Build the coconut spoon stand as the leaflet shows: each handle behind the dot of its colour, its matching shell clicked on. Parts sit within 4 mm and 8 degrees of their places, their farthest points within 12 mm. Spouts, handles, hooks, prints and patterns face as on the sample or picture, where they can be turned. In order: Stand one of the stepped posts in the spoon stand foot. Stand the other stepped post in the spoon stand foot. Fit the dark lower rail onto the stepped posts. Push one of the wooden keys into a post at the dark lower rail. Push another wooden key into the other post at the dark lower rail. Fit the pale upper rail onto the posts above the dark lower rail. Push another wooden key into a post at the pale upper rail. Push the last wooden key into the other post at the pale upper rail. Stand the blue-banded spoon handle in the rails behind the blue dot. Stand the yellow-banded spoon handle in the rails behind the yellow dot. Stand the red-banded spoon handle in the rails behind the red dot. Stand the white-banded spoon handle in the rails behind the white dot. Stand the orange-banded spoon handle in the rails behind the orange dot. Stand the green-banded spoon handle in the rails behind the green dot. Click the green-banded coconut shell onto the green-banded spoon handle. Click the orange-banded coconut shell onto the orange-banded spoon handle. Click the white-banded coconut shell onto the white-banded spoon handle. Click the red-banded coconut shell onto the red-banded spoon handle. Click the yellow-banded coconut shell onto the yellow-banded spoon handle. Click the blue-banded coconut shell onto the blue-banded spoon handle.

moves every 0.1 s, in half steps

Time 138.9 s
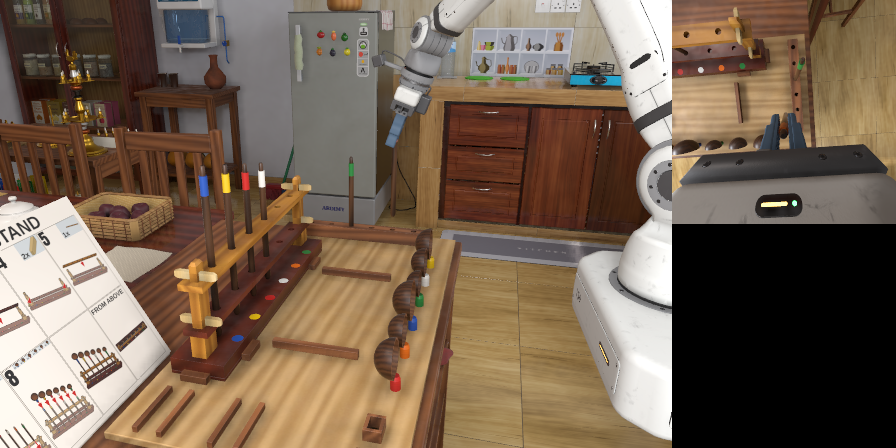C522 R525573550468594509527500596011e588472475

R404450452
R402452450
R404452449
R404452449
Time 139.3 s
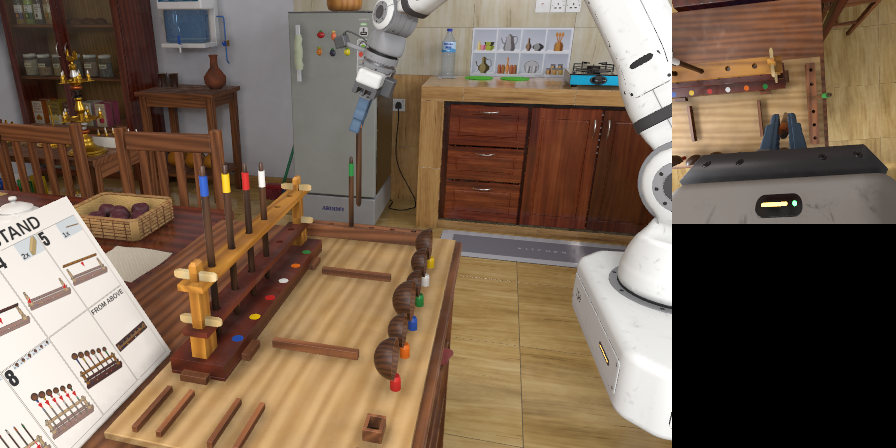C522 R505563540468594508527501596011e582471469

R402452450
R401456452
R401460449
R404466449
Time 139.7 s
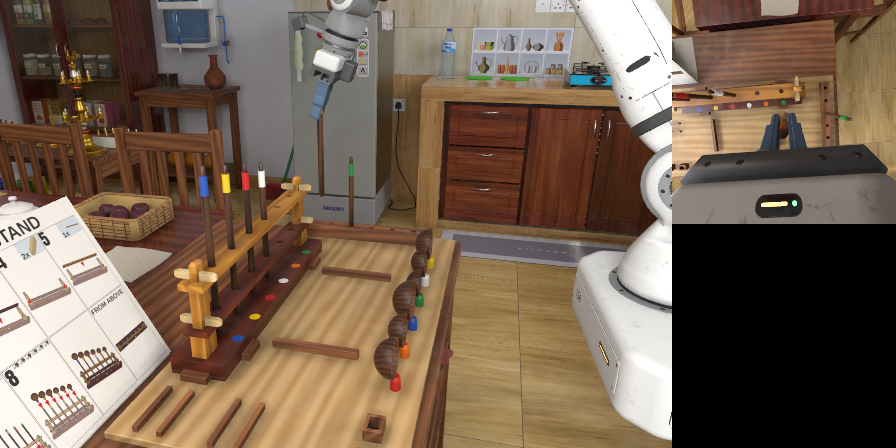C522 R486554529468594508527501596011e574473465

R409470452
R428482465
R453492477
R479498489
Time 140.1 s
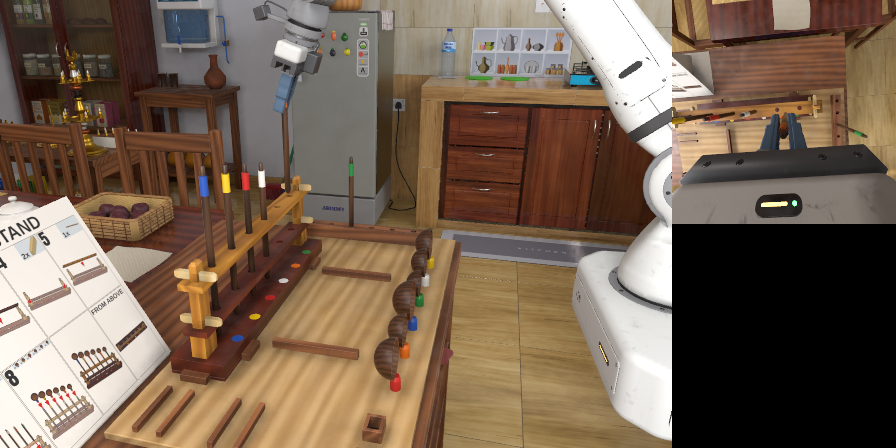C522 R471550521468594508527501596011e566477464

hold
hold
hold
hold
R494502490
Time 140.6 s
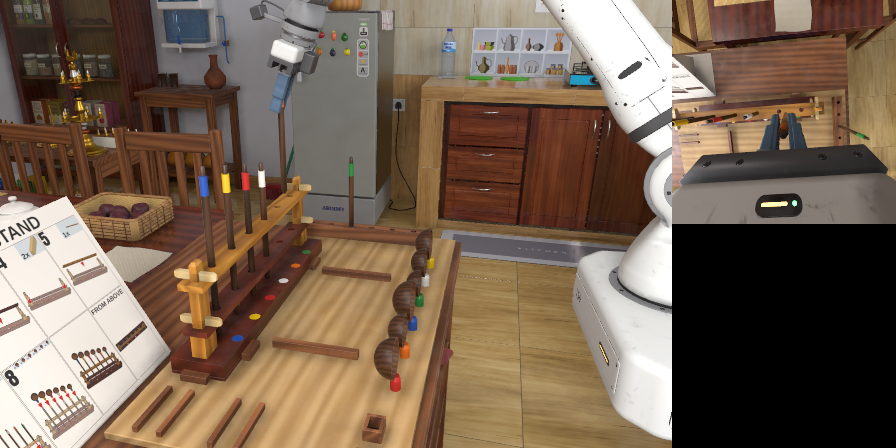C522 R470550521468594508527501596011e565477464

R486506481499500499500
R482516476
R484522482
R492526488
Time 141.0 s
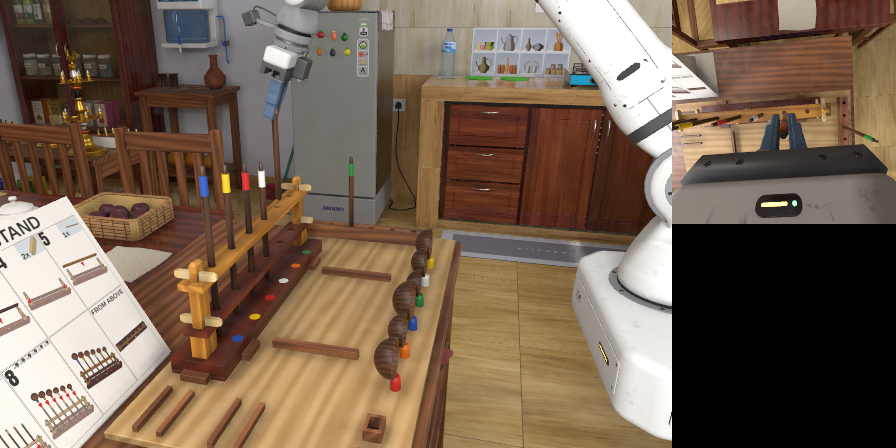C522 R467553517468595508527501596011e563478463

R499528496
R500532500
R500538500
R501556499
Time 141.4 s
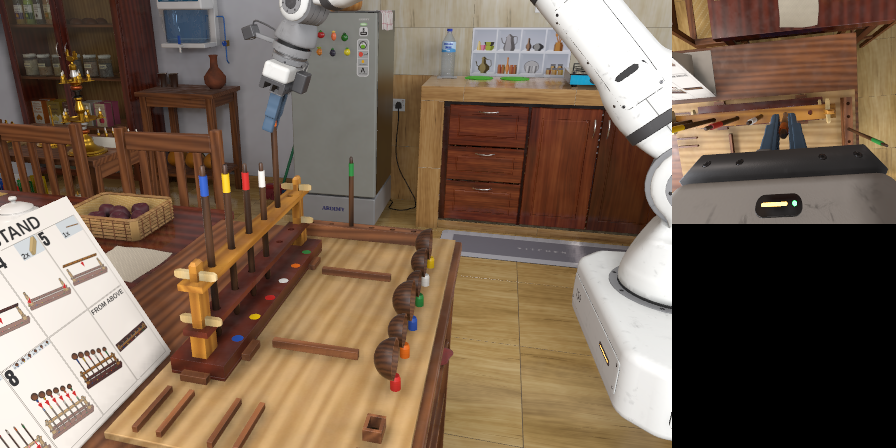C522 R467559516468594508527501596011e562479463

R501572499
R500576500
R500570500
R501566499
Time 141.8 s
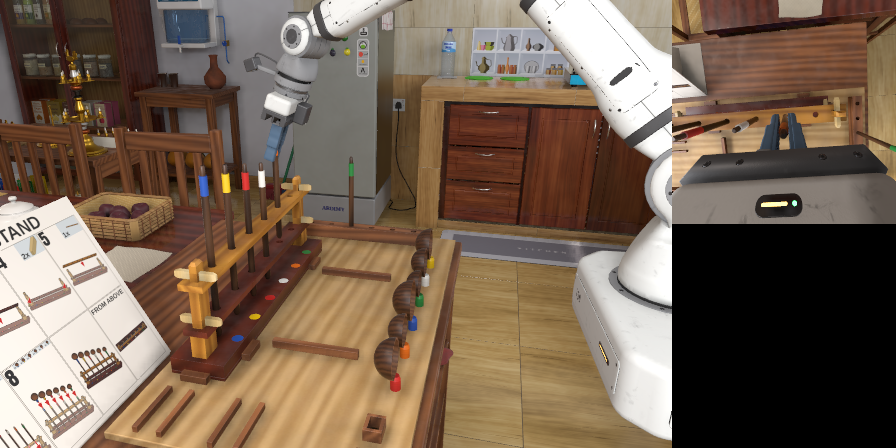C522 R467574516468595508527501596011e559483465

R501562499
R500554500
R500540500
R500520500
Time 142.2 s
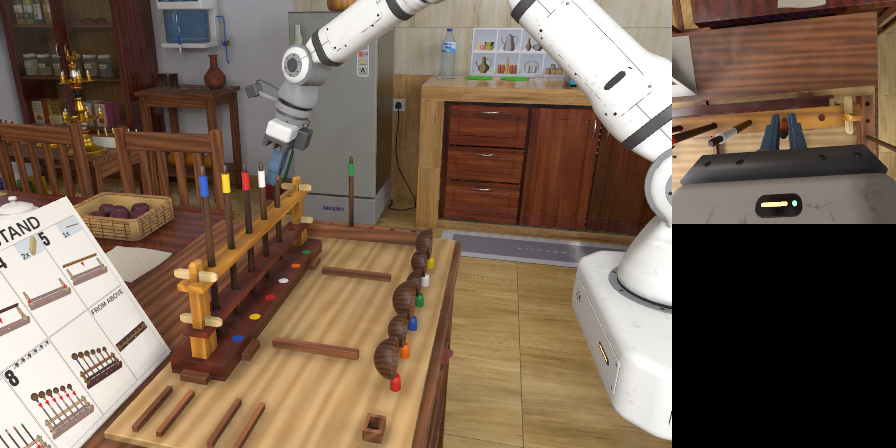C522 R467585516468595508527501596011e556486467

hold
hold
hold
R501504499
R501508499501500501511
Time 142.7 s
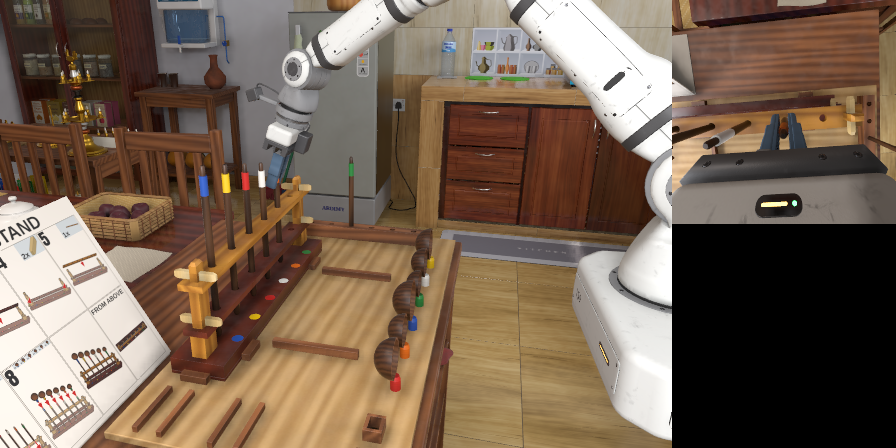C522 R467586516468595508527501596011e556486467

hold
hold
hold
R500500500
